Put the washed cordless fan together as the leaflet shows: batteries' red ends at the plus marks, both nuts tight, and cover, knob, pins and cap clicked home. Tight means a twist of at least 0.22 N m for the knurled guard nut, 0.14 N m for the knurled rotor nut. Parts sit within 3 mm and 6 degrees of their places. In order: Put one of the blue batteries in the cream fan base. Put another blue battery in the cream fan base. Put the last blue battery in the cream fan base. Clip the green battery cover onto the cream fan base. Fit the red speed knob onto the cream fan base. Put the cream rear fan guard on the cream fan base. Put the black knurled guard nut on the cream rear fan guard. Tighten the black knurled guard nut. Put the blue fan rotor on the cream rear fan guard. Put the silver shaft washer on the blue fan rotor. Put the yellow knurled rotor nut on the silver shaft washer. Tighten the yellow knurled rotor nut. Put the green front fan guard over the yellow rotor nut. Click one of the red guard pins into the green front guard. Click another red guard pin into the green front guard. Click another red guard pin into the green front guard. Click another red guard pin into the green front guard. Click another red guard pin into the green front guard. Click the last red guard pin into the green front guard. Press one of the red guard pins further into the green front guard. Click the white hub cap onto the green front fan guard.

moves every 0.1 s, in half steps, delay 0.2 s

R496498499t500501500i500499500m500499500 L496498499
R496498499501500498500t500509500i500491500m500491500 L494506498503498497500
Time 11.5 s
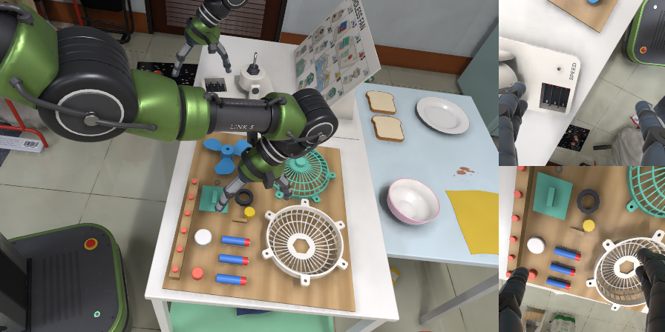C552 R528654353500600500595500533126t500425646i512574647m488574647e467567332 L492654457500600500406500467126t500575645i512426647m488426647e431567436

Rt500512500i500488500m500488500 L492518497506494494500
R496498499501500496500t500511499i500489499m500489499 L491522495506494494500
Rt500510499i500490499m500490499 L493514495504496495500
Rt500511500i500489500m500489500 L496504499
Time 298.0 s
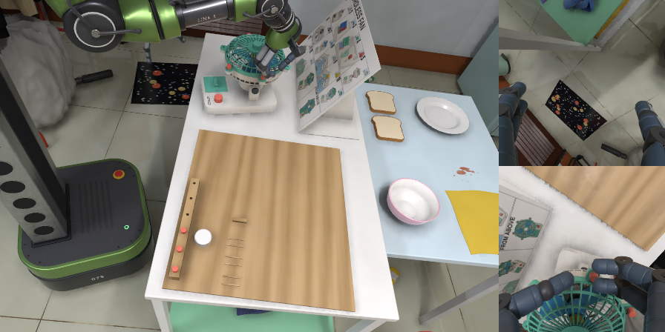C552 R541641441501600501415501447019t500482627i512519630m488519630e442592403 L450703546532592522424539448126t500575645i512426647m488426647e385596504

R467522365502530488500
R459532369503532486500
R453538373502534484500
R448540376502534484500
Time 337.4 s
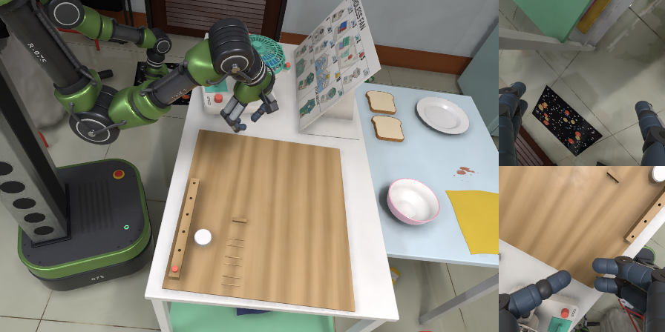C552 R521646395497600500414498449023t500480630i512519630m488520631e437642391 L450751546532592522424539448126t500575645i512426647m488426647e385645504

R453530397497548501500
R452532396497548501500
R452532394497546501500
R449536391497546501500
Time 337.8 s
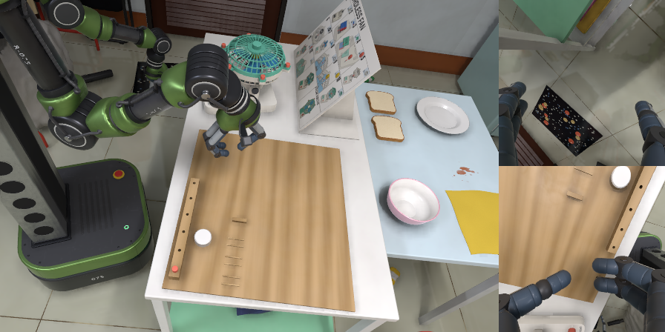C552 R513651377497600500403497475023t500480630i512519630m488520631e428644389 L450751546532592522424539448126t500575645i512426647m488426647e385645504

R449536387499546502500
R447538384499546502500
R445540383499544502500
R446542382497542501500
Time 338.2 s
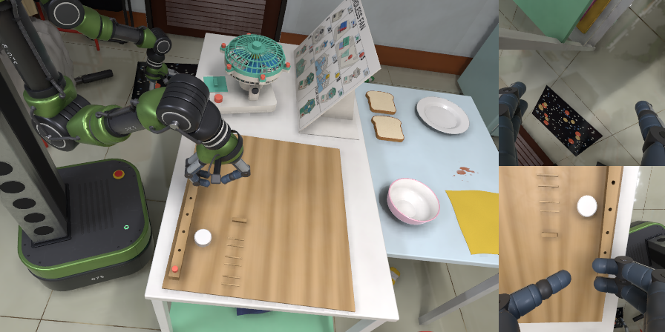C552 R505657358496600501400496503023t500480630i512519630m488520631e421645389 L450751546532592522424539448126t500575645i512426647m488426647e385645504

R447542384497540501500
R450542389497536501500
R455542404497530501500
R462544421497522501500
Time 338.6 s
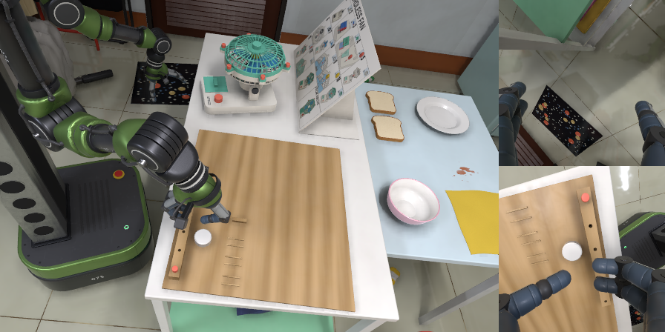C552 R496665338496600503404495527023t500480630i512519630m488520631e419645388 L450751546532592522424539448126t500575645i512426647m488426647e385645504

R473542444499514502500
R483540469
R492530487
hold
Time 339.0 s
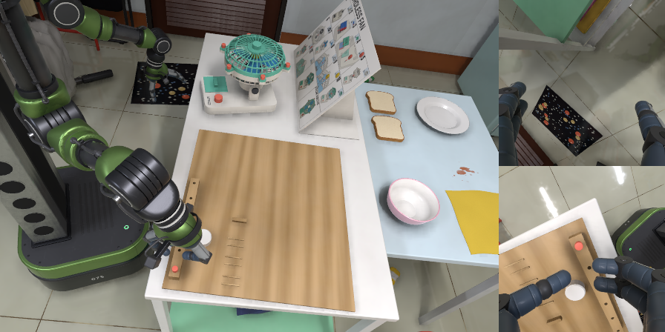C552 R490672325495600503408494539023t500480630i512519630m488520631e418645387 L450751546532592522424539448126t500575645i512426647m488426647e385645504

R498506499498500499500
R498500499
hold
hold
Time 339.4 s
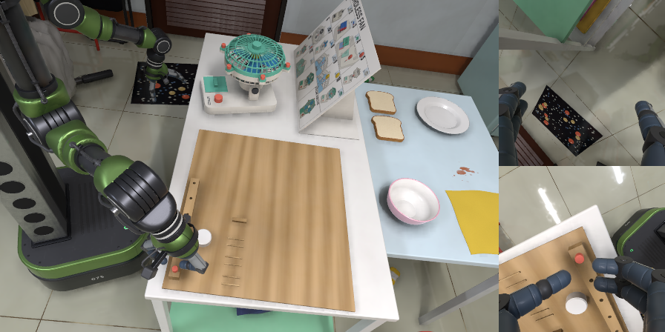C552 R489675325495600503408494540023t500480630i512519630m488520631e418645388 L450751546532592522424539448126t500575645i512426647m488426647e385645504

R500510500
R500520500498500499500
R500532500
R500534500
R500532500
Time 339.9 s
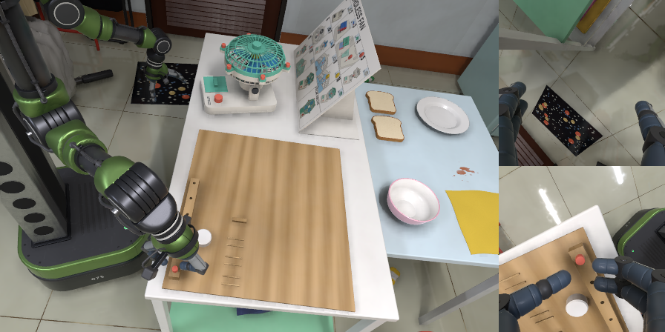C552 R489677324495600502408494540023t500480630i512519630m488520631e417645388 L450751546532592522424539448126t500575645i512426647m488426647e385645504

R497528501
R497518501
hold
hold
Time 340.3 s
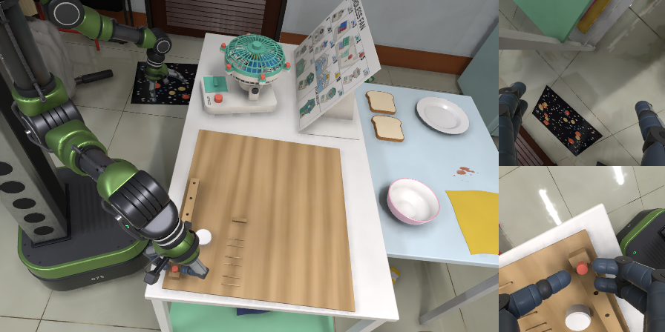C552 R489683324495600502408495540023t500480630i512519630m488520631e416645389 L450751546532592522424539448126t500575645i512426647m488426647e385645504

hold
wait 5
Rt500505500i500495500m500495500
hold
Rt500505500i500495500m500495500
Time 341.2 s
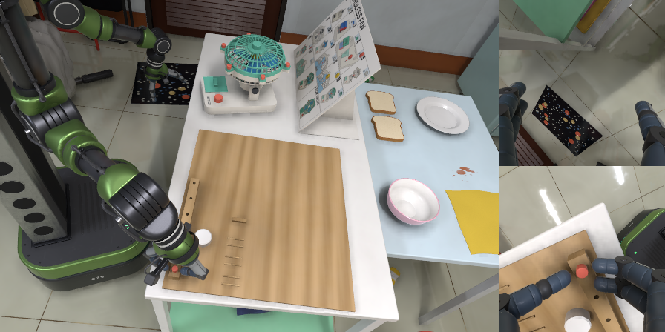C552 R489684324495600502408495540021t500481630i512519631m488519631e416645389 L450751546532592522424539448126t500575645i512426647m488426647e385645504

Rt500505500i500495500m500495500
Rt500505500i500495500m500495500
Rt500505500i500495500m500495500
Rt500500499i500495500m500495500
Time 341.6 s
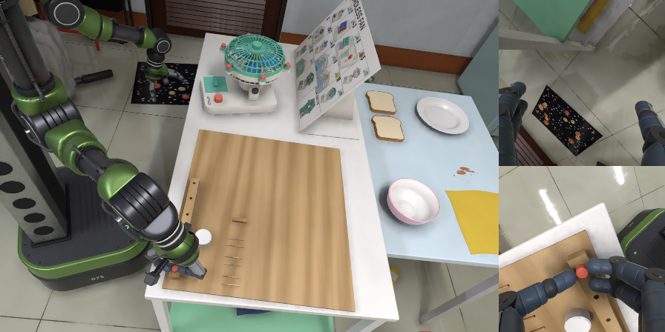C552 R490684324495600502408495540009t500486630i512512631m488512631e416645389 L450751546532592522424539448126t500575645i512426647m488426647e385645504

Ri500500499m500495500
R497500501m500495500
Rt500504499i500498499m500500499
Rt500506498i500496499m500500498
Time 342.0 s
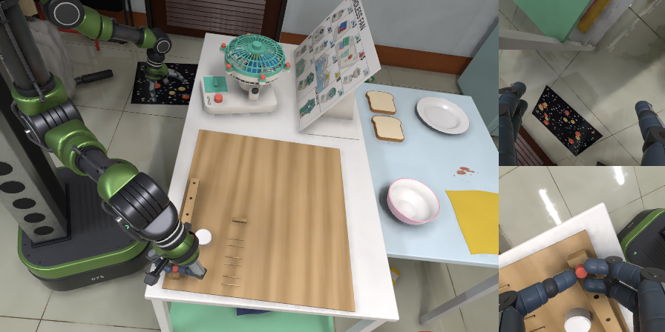C552 R489684324495600502408495540006t500486630i512511631m488507631e416645389 L450751546532592522424539448126t500575645i512426647m488426647e385645504

hold
R497496501t500504498i500497499
R497488501i500496499
R497482501t500505497i500496498
R497476501t500503498
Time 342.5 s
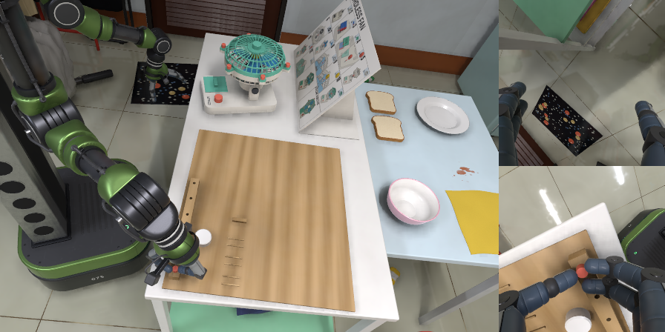C552 R490683324495600502408495540005t500487630i512511631m488506629e416645389 L450751546532592522424539448126t500575645i512426647m488426647e385645504

R498476499i500495498
R498476499
R500476500
R499472502
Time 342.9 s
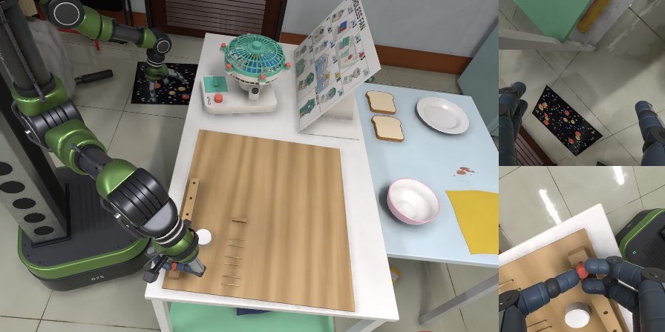C552 R489680325495600502408495540003t500489629i512511631m488507629e417645389 L450751546532592522424539448126t500575645i512426647m488426647e385645504

R501464509501494498500
R505454523499484497500
R512444544497468497500i500495497m500499500
R520440569492448493500
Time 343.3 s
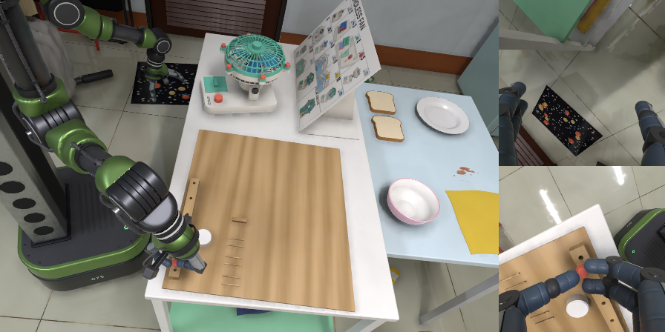C552 R490675325495600502408495538003t500489629i512511631m488507629e417645388 L450751546532592522424539448126t500575645i512426647m488426647e385645504

R526440590488432487500
R530444602481422481500t500503499i500494497
R529450604479420476500t500504499m500499500
R528456601476418472500i500494496
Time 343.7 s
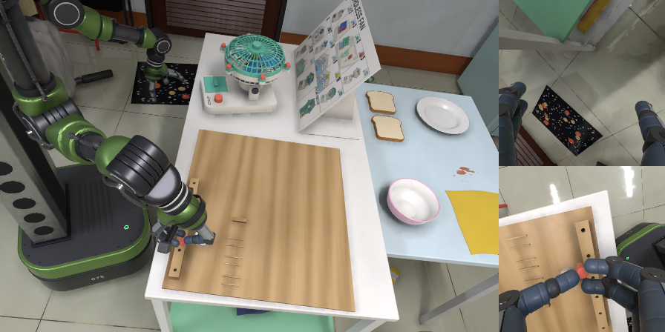C552 R494665337501600495400501509002t500489629i512511631m488506629e414646391 L450751546532592522424539448126t500575645i512426647m488426647e385645504

R525460598474418472500t500504498i500493496
R526462594472418471500
R525464591471418473500
R527468588471418475500
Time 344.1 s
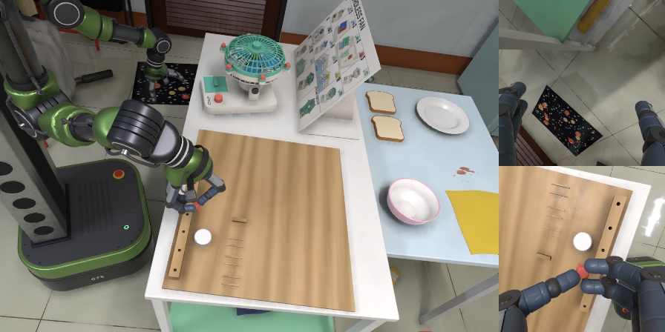C552 R499658354520597485409513461001t500489629i512511631m488505629e406645397 L450751546532592522424539448126t500575645i512426647m488426647e385645504

R525470587468418476500
R523472584464420477500
R522472582462422476500
R521472579460422475500
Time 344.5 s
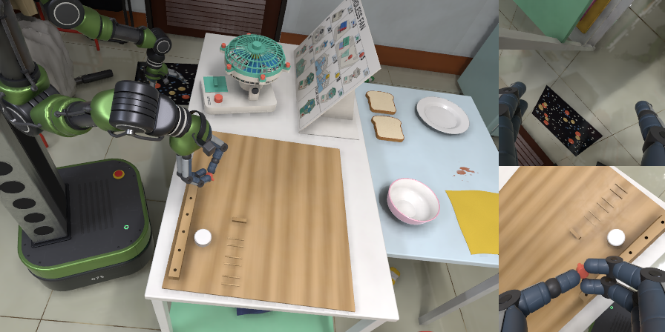C552 R505652369542589482440512421001t500490629i512511631m488505629e402645398 L450751546532592522424539448126t500575645i512426647m488426647e385645504

R521474579461424473500
R522474577459426473500
R522476577456426474500
R523474578452428473500
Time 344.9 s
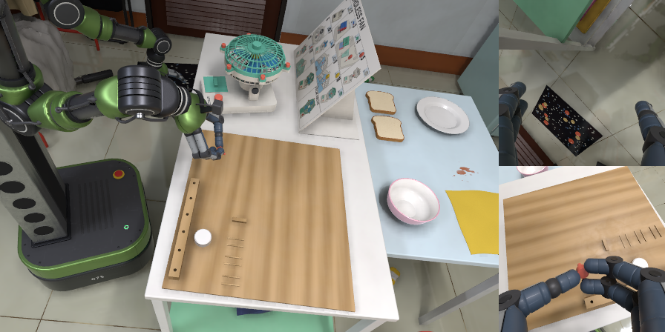C552 R509647383562577485482495402001t500490629i512511631m488505629e400645397 L450751546532592522424539448126t500575645i512426647m488426647e385645504

R523476578450430474500
R523476578448432473500
R523478578446432473500
R523478578444434472500t500503500i500492495m500499500
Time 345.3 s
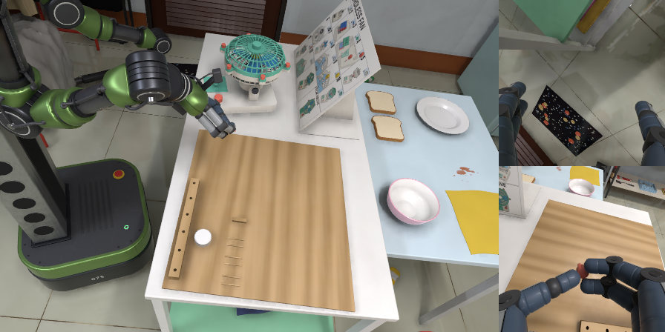C552 R514643396577563494520467408001t500490629i512511631m488505629e401645395 L450751546532592522424539448126t500575645i512426647m488426647e385645504

R523478578442436471500
R525478581443438469500
R525478581441440469500
R527480581439440468500
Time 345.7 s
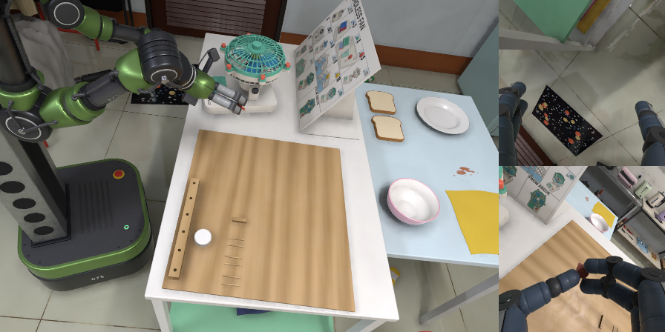C552 R519639410587550507543434438001t500489630i512511631m488504629e406645393 L450751546532592522424539448126t500575645i512426647m488426647e385645504

R526480583438442470500
R527480586436444471500
R529482586435446473500
R530482589433446472500
